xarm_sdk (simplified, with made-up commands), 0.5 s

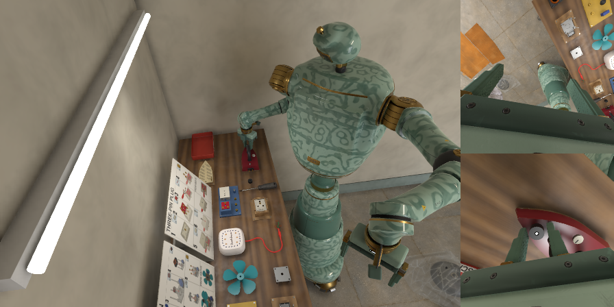R 31 -477 907, -1 -1 -100, -3 100 -1, 33. L 548 364 1314, 0 0 -100, 0 -100 0, 110. Base. Camera 969 378 2037, -50 -54 -68, -66 74 -11
right.set_servo_cartesian([31.4, -477.0, 906.8, -179.6, -0.6, -178.5])
right.set_gripper_position(253)
left.set_servo_cartesian([548.4, 364.2, 1314.2, -180.0, -0.1, 0.0])
left.set_gripper_position(850)
base.move(0.0, 0.0, 0.0)

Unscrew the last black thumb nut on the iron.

right.set_servo_cartesian([32.5, -477.6, 906.4, -180.0, -1.0, -149.6])
right.set_gripper_position(91)
left.set_servo_cartesian([548.3, 364.3, 1314.0, -180.0, -0.1, 0.0])
base.move(0.0, 0.1, 0.0)
